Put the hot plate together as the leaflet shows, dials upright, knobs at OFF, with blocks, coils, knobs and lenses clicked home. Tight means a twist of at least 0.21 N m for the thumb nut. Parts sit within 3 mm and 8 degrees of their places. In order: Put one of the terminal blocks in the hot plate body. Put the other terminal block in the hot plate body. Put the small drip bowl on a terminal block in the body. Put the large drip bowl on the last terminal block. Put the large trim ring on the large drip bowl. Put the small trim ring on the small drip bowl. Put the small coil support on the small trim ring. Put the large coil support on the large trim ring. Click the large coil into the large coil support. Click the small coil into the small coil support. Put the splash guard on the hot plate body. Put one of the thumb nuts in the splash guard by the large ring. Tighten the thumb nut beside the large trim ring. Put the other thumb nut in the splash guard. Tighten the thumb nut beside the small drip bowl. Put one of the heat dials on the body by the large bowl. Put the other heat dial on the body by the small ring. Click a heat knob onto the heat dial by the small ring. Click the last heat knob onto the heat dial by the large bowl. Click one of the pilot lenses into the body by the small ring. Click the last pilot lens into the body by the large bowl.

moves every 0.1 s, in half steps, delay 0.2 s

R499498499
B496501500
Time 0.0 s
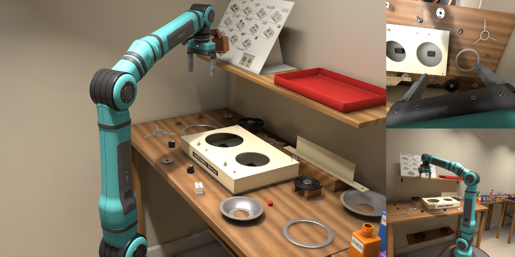C522 R505625710500600500428500569110

B485505500
B469511500
B455516500
B446518500
R499498499 B442519500
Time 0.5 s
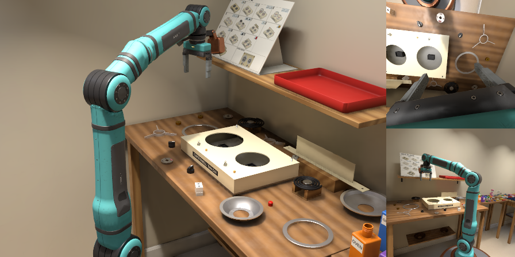C522 R498625706500600500428500569110

B444518500
B452516500
B463513500
B478508500
hold
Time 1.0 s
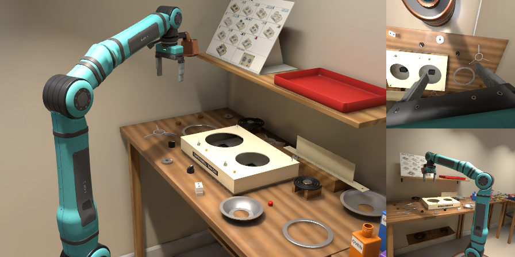C522 R472625692500600500428500569110

hold
hold
hold
hold
hold
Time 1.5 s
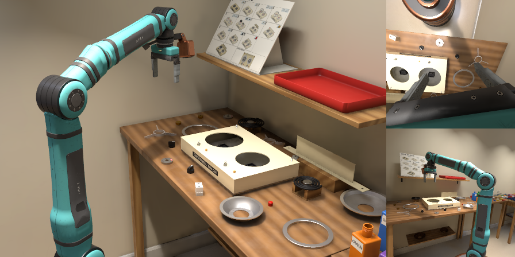C522 R469625691500600500428500569110

hold
E501499
E509484
E525457
E540429
E548416
E542426
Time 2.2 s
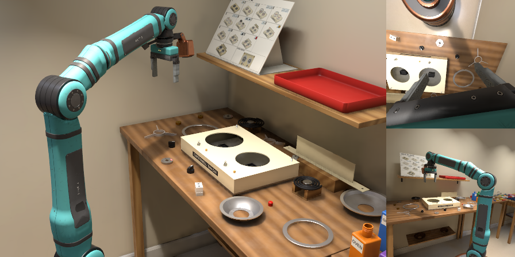C522 R469625691500600500428500569110

hold
hold
hold
hold
hold
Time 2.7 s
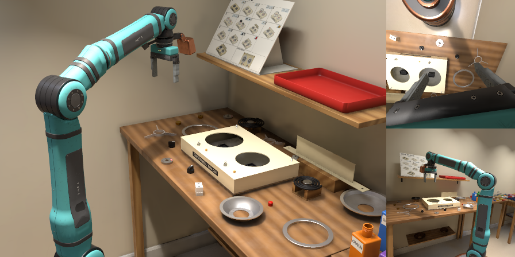C522 R469625691500600500428500569110

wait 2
R510500479507504487500
R522502459515510472500
R537504434526516455500
R546504418534522444500
R553504407540524438500
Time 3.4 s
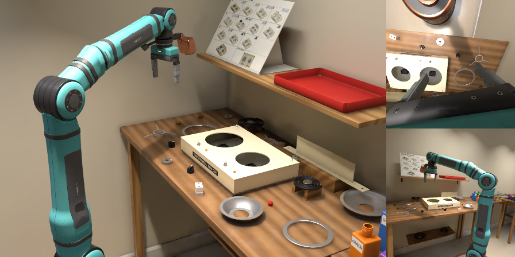C522 R471625688507600503430502571110

R556502402543524434500
R556500401547522435500
R557498400548522434500
R554498403550520437500
R549496408547518440500
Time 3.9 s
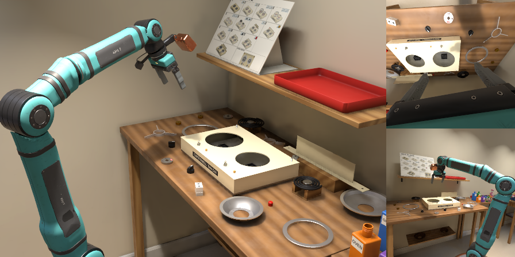C522 R481626671546586524444507582110

R537496424540512450500
R526496441531508462500
R516496463520504476500
hold
hold
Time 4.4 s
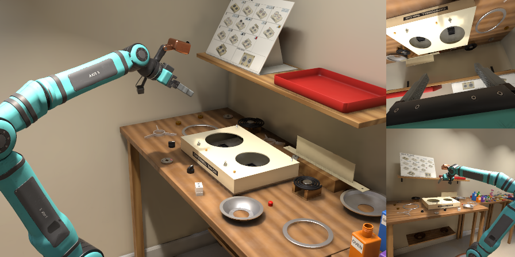C522 R489626657572559537453502588110

hold
hold
hold
E501506
E501522
E500537
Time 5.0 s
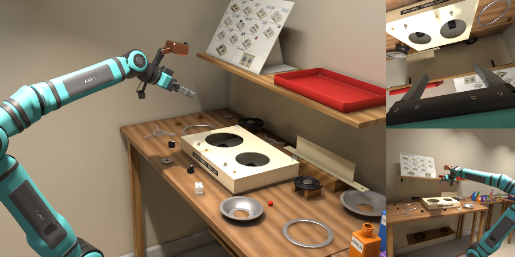C522 R490626655575553539454500589110

E500539
hold
hold
hold
hold
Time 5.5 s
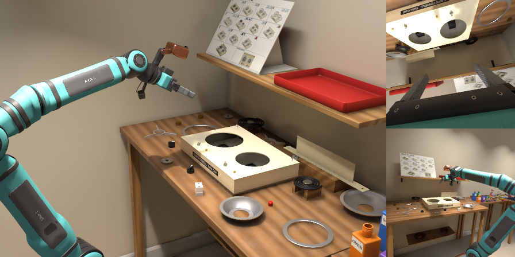C522 R490626655575553539454500589110

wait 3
R502498488499502506500
R507500474497504514486
R511524454494506529500
R517554437492510538484
R519586422489512548500
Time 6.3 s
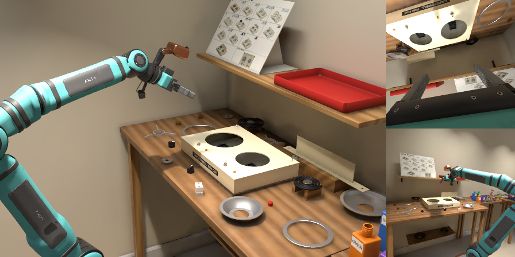C522 R490626653574555538455499589097

R520606414488514552479
R520616410486514553500
R520620410485514555500
R519622411484516554500
R519622411484516554500
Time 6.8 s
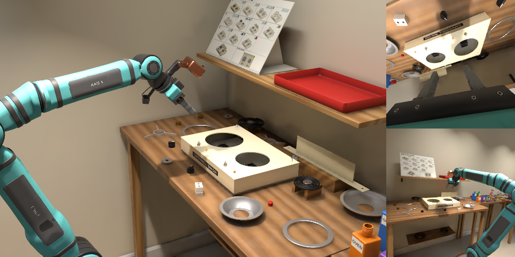C522 R494641640557576529462493592060

R518622409482518551500
R517620409481518551500
R516622409479518550500
R517622413479518548500
R515618419479516544500
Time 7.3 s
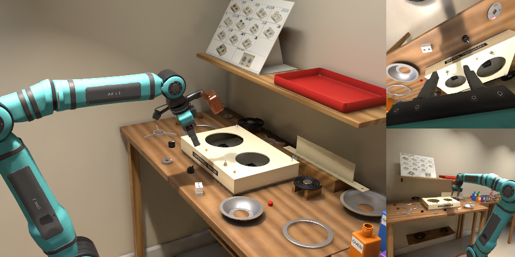C522 R498664623530594516475492596060

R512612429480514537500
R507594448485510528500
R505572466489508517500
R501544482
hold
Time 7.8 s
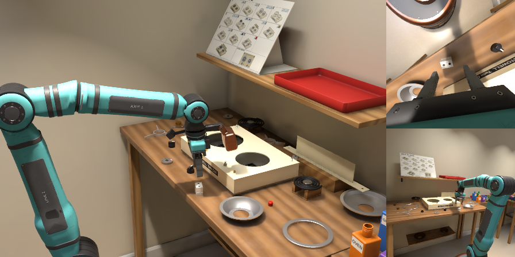C522 R501686609504600503486498599060

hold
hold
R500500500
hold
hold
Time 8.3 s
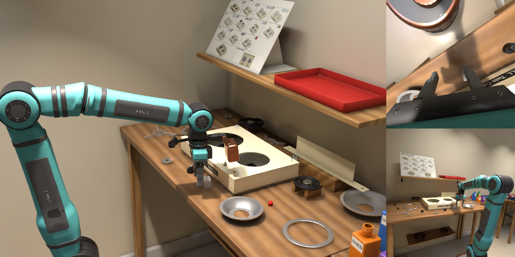C522 R501692607500600500488500599060

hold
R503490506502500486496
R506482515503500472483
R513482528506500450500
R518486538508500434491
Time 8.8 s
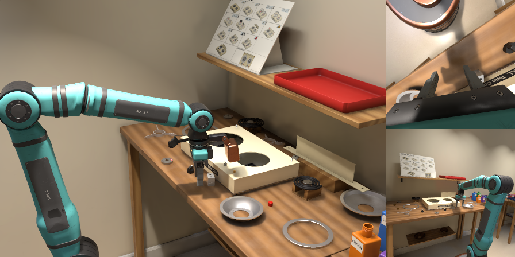C522 R501692607501600500488500599060

R523494545509500423500
R525496547510500417500
R526496549510498417500
R527496549511498419500
R529498549510498427500
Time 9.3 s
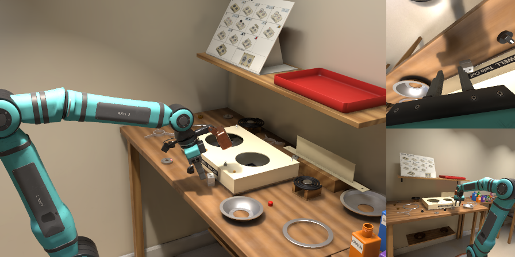C522 R505690614539592504489501599034

R531502550511498437500
R531508546509496453500
R528514537507496469500
R519512524504498482500
hold
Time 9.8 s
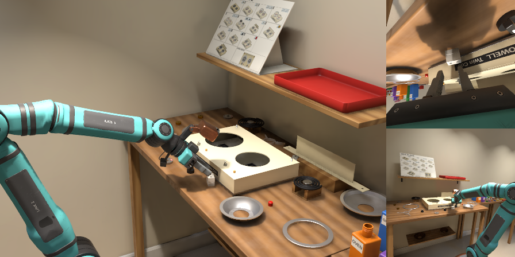C522 R511690622576565508489501599034

R503502504500500496500
hold
hold
hold
R493492493500500500503
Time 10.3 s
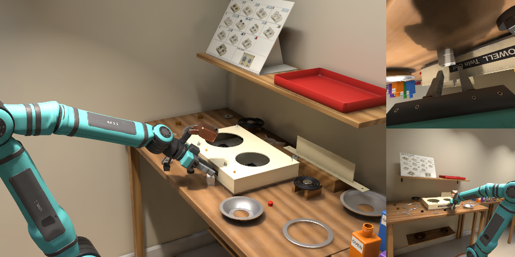C522 R514692625581558510488500599034

R485486490500498500512
hold
R491492493
R502502498
R510508501
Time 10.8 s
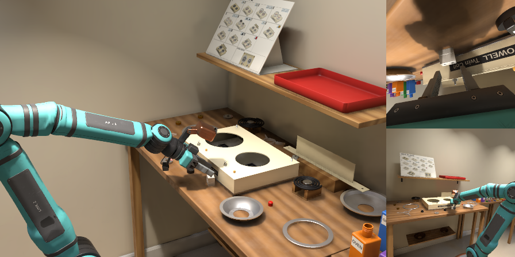C522 R512691625581558510488500599046

hold
R506504501
hold
hold
hold
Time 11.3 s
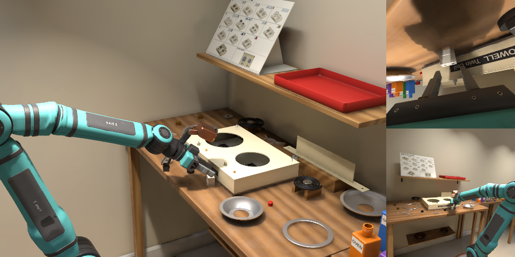C522 R513692625581558510487500599046

hold
hold
R498496498
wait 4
R498512500
R498526500500498500500
R500536500
R500536500
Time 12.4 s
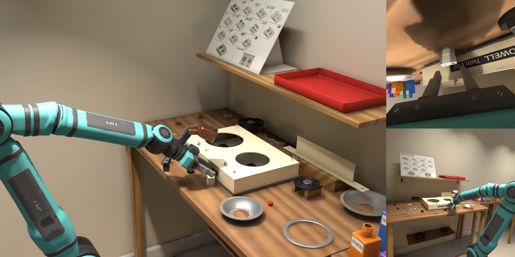C522 R513692625581558510487500599046

hold
R498514500
hold
R498500498500500500460
R498498498500500500460
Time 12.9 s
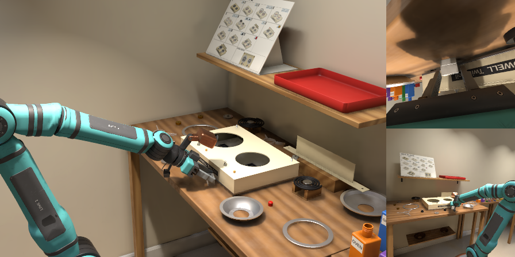C522 R514698625581558511486500599046

R498498498500500500460
R498498500500500500490
R498498500500500500490
R498498500500500500490
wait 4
R496482497
R490470499
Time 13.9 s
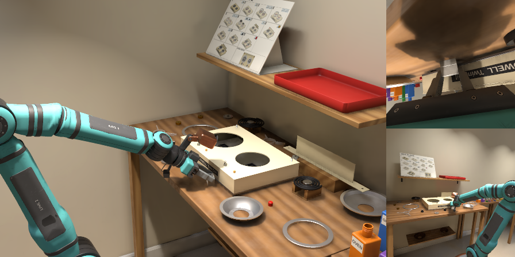C522 R513698625580558511486500599035

R470462498500496498500
R447464501500492498500
R431476500500488498500
R427490503502488500500
R440506504502490500500
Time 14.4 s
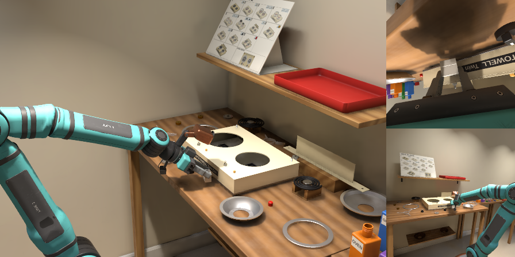C522 R509693625581558512484500599035

R459516503
R477516502500496500500
hold
hold
hold
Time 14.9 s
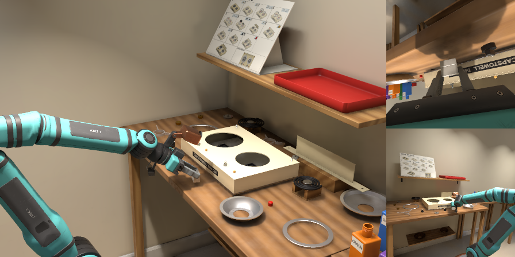C522 R500695625580558517479500598035

hold
R500506500
R500514500
R500518500
R498518500
hold
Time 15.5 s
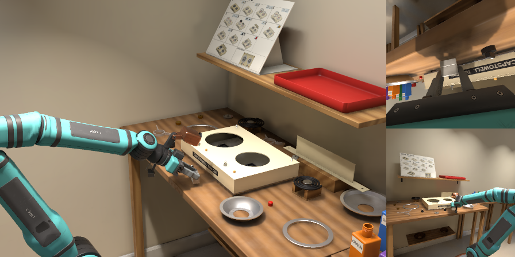C522 R500696626580558517479500598035

R498506500500500500511
hold
hold
hold
hold
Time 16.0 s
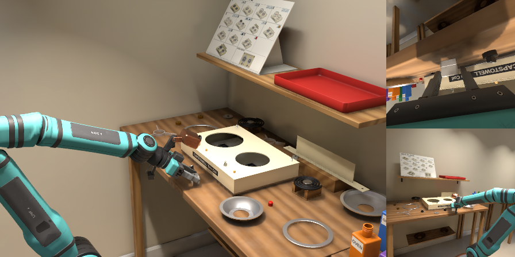C522 R499698626580558517479500598046

hold
R500474500500500502500
R500454498499500504500
R500444498497500514500
R500452498495500525504
R500466500491500541500
R500480502488500555510
R498492502486500567500
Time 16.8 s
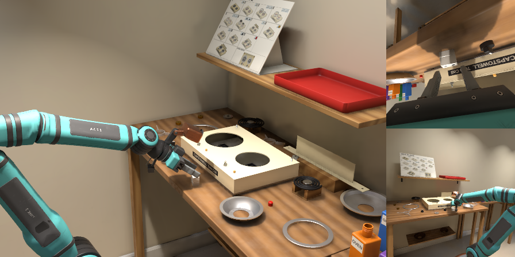C522 R500691625575564516479500598050

R496498501485498572500
R495502503487498575500
R494502501486498577500
R494502501486500575500
R494502499485500570500
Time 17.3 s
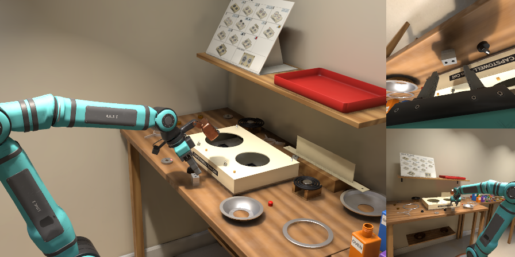C522 R500690625546588509479501598060

R494504499488500557500
R495508497491500543500
hold
hold
hold
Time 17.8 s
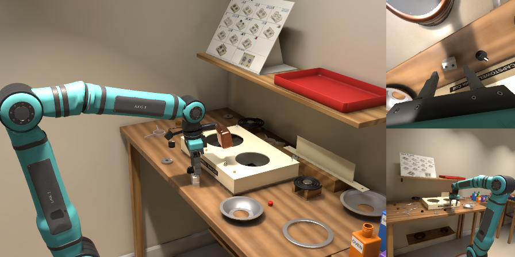C522 R499691626506600502479500598060

hold
hold
R498518500
R494536499
R494550499
R496548499
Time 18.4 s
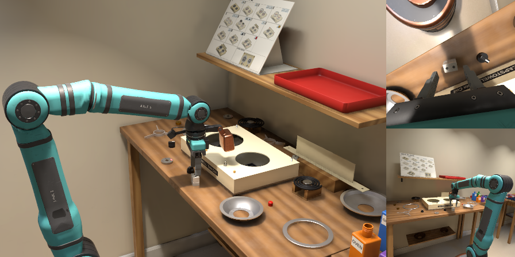C522 R499692625500600501479500598060

R498534500500502500500
hold
hold
R498500498500500500460
R498498498500500500460
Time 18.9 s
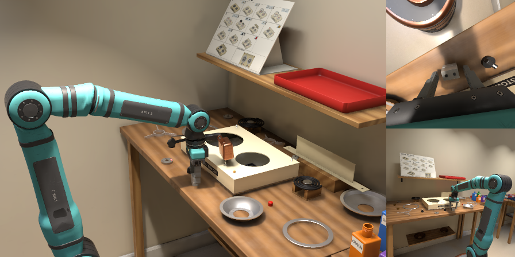C522 R498700625500600500479500598060

R498498498500500500460
R498498500500500500490
R498498500500500500490
R498498500500500500490
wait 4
R506472501500498498500
R515444505498496498500
R538412514499492496500
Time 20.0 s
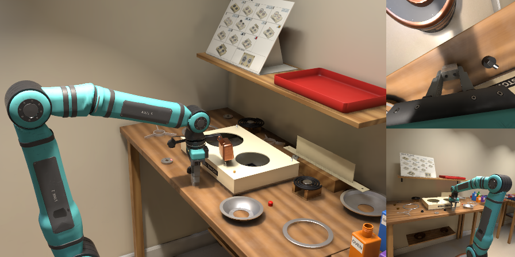C522 R498700625500600500480500598035

R560396523499490494500
R583396531499486494500
R599404534498484491500
R615424536498482491500
R630442539497482489500
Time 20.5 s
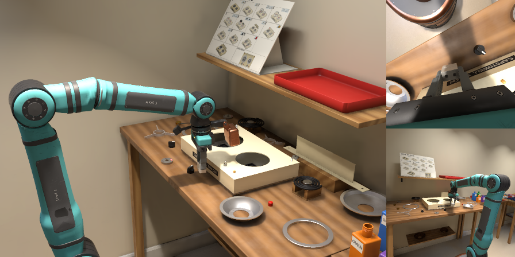C522 R507685629503600500474501597035

R641466537497480489500
R648484537497480489500
R645504533498480489500
R636518530496482488500
R608536522498486490500
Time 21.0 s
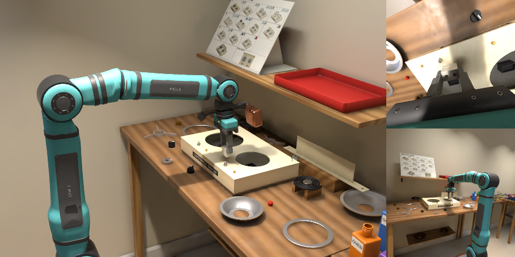C522 R530676635508600499463504593035

R577548515497490492500
R542552509
R518550504500496496500
R504536502
hold
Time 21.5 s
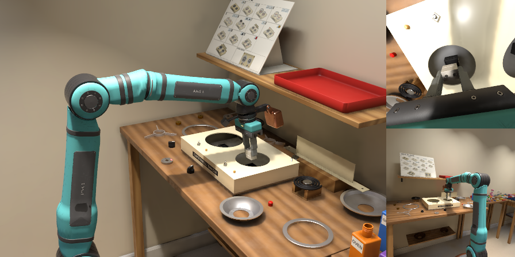C522 R551684640514599498455508589035

hold
R498500499
hold
hold
R497502501
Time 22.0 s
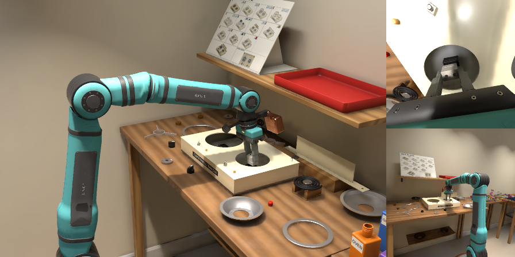C522 R551688640515599498455508589035

R496506503
R496510503
R496508503
R495506502
R493502501
R493500501500500504500
